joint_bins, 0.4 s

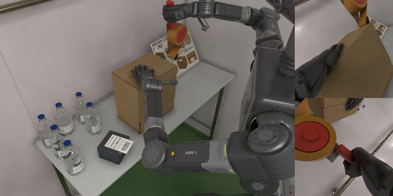R joints 62 90 -44 122 41 -54 -49, 479 -489 1280, 68 -73 -4, 66 64 -40, 0, tips -4 44 119, 20 35 85, 6 36 71, -9 31 68, -19 30 77. L joints 55 -1 -67 79 34 -42 18, 493 -232 1002, 24 -36 -90, -50 75 -44, 31, tips 55 -105 73, 27 -145 94, 4 -156 99, -18 -147 95, -40 -124 84. Torso joints 378. Base. Camera 152 640 1705, 28 -72 -64, -94 -35 -2

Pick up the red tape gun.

132 169 68 110 73 223 234 0 128 128 128 128 128 128 128 128 128 128 128 128 128 128 128 129 128 127 127 129 128 127 73 128 129 129 129 128 128 128 130 130 129 128 129 129 129 129 128 128 128 128
